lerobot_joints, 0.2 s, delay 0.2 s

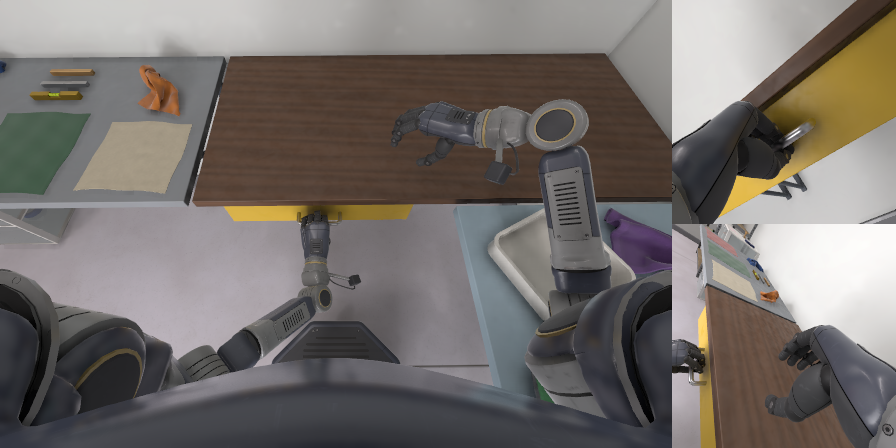R joints 63 42 -60 104 81 -73 -38, 482 -150 982, 21 33 -92, 49 78 39, 50, tips 15 14 124, 21 79 125, 4 80 125, -13 80 122, -28 82 109. L joints -10 -1 -34 51 54 60 -39, 472 38 699, 84 1 -55, -55 0 -84, 0, tips 12 -46 122, 19 -51 125, 3 -50 123, -12 -46 120, -27 -56 108. Torso joints 573. Base. Head 0 63. Camera 96 -1 1413, 45 0 -89, 0 -100 0
{"right_j1.pos": 62.8, "right_j2.pos": 42.4, "right_j3.pos": -60.5, "right_j4.pos": 104.4, "right_j5.pos": 80.9, "right_j6.pos": -72.8, "right_j7.pos": -38.1, "right_grip.pos": 52, "right_thumb_x.pos": 15.3, "right_thumb_y.pos": 14.1, "right_thumb_z.pos": 124.0, "right_index_x.pos": 21.2, "right_index_y.pos": 79.2, "right_index_z.pos": 125.4, "right_middle_x.pos": 4.2, "right_middle_y.pos": 79.5, "right_middle_z.pos": 125.3, "right_ring_x.pos": -12.7, "right_ring_y.pos": 80.4, "right_ring_z.pos": 121.9, "right_little_x.pos": -27.8, "right_little_y.pos": 81.7, "right_little_z.pos": 109.4, "left_j1.pos": -10.4, "left_j2.pos": -0.8, "left_j3.pos": -33.9, "left_j4.pos": 51.2, "left_j5.pos": 53.9, "left_j6.pos": 59.8, "left_j7.pos": -39.5, "left_grip.pos": 0, "left_thumb_x.pos": 12.0, "left_thumb_y.pos": -46.2, "left_thumb_z.pos": 121.7, "left_index_x.pos": 18.7, "left_index_y.pos": -50.8, "left_index_z.pos": 125.2, "left_middle_x.pos": 3.1, "left_middle_y.pos": -50.4, "left_middle_z.pos": 123.4, "left_ring_x.pos": -11.8, "left_ring_y.pos": -45.8, "left_ring_z.pos": 119.6, "left_little_x.pos": -27.0, "left_little_y.pos": -56.0, "left_little_z.pos": 108.5, "t1.pos": 572.5, "forward.pos": 0.0, "left.pos": 0.0, "turn_left.pos": 0.0, "pan.pos": 0.1, "tilt.pos": 63.1}

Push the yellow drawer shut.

{"right_j1.pos": 62.6, "right_j2.pos": 42.5, "right_j3.pos": -60.5, "right_j4.pos": 104.2, "right_j5.pos": 80.9, "right_j6.pos": -72.7, "right_j7.pos": -38.2, "right_grip.pos": 52, "right_thumb_x.pos": 15.4, "right_thumb_y.pos": 14.1, "right_thumb_z.pos": 124.0, "right_index_x.pos": 20.5, "right_index_y.pos": 78.9, "right_index_z.pos": 125.3, "right_middle_x.pos": 4.1, "right_middle_y.pos": 79.6, "right_middle_z.pos": 125.2, "right_ring_x.pos": -12.8, "right_ring_y.pos": 80.2, "right_ring_z.pos": 121.9, "right_little_x.pos": -27.7, "right_little_y.pos": 82.0, "right_little_z.pos": 108.6, "left_j1.pos": -10.3, "left_j2.pos": -0.7, "left_j3.pos": -33.7, "left_j4.pos": 51.8, "left_j5.pos": 54.1, "left_j6.pos": 59.1, "left_j7.pos": -39.9, "left_grip.pos": 30, "left_thumb_x.pos": 13.7, "left_thumb_y.pos": -23.6, "left_thumb_z.pos": 123.2, "left_index_x.pos": 23.7, "left_index_y.pos": -68.8, "left_index_z.pos": 126.9, "left_middle_x.pos": 2.7, "left_middle_y.pos": -69.0, "left_middle_z.pos": 126.0, "left_ring_x.pos": -12.4, "left_ring_y.pos": -63.0, "left_ring_z.pos": 121.7, "left_little_x.pos": -27.5, "left_little_y.pos": -68.4, "left_little_z.pos": 109.0, "t1.pos": 572.6, "forward.pos": 0.0, "left.pos": 0.0, "turn_left.pos": 0.0, "pan.pos": 0.0, "tilt.pos": 63.1}
